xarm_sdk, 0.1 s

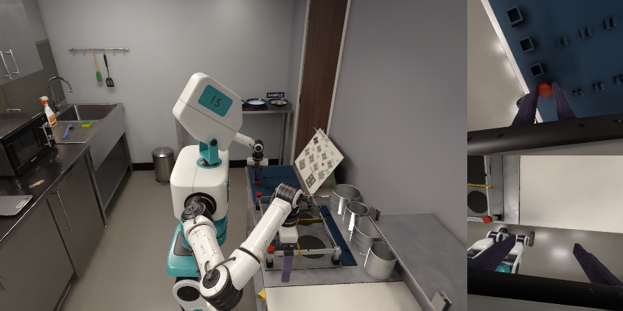R 330 -330 310, 0 0 -100, 0 -100 0, 128. L 305 561 22, 0 0 -100, 99 -15 0, 31. Base. Camera 188 -986 1046, -2 88 -47, 100 2 -1
right.set_servo_cartesian([329.6, -330.1, 310.4, -179.9, 0.0, 0.0])
right.set_gripper_position(850)
left.set_servo_cartesian([304.6, 560.7, 22.3, -180.0, 0.2, 81.6])
left.set_gripper_position(205)
base.move(0.0, 0.0, 0.0)

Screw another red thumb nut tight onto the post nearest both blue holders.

left.set_servo_cartesian([304.6, 560.8, 35.2, -180.0, 0.2, 81.6])
left.set_gripper_position(0)
